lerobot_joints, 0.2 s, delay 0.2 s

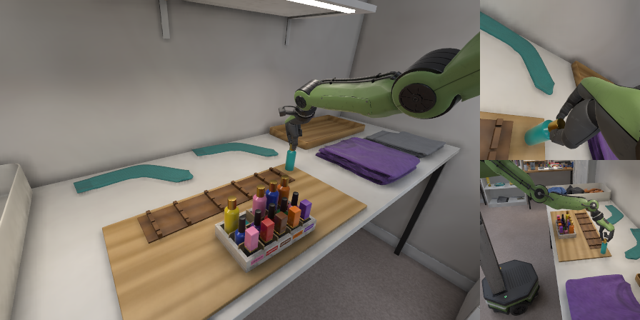R joints 38 32 38 -52 30, 575 -567 112, -11 -9 -99, 67 -74 0, 6, tips 15 32 125, 15 63 125, 6 44 74, -10 41 66. Torso joints 820. Base. Camera 306 155 418, 51 -74 -45, -81 -58 3
{"j1.pos": 37.8, "j2.pos": 32.4, "j3.pos": 38.4, "j4.pos": -51.9, "j5.pos": 30.5, "grip.pos": 7, "thumb_x.pos": 15.3, "thumb_y.pos": 32.3, "thumb_z.pos": 124.5, "index_x.pos": 15.4, "index_y.pos": 63.4, "index_z.pos": 125.0, "middle_x.pos": 6.5, "middle_y.pos": 43.9, "middle_z.pos": 73.6, "ring_x.pos": -10.1, "ring_y.pos": 40.6, "ring_z.pos": 65.5, "t1.pos": 819.7, "forward.pos": 0.0, "left.pos": 0.0, "turn_left.pos": 0.0}

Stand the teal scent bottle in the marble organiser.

{"j1.pos": 36.4, "j2.pos": 32.7, "j3.pos": 43.3, "j4.pos": -55.9, "j5.pos": 31.7, "grip.pos": 0, "thumb_x.pos": 16.3, "thumb_y.pos": 47.7, "thumb_z.pos": 118.7, "index_x.pos": 18.1, "index_y.pos": 47.8, "index_z.pos": 120.3, "middle_x.pos": 6.5, "middle_y.pos": 44.0, "middle_z.pos": 68.4, "ring_x.pos": -10.1, "ring_y.pos": 40.6, "ring_z.pos": 61.2, "t1.pos": 819.7, "forward.pos": 0.0, "left.pos": 0.0, "turn_left.pos": 0.0}
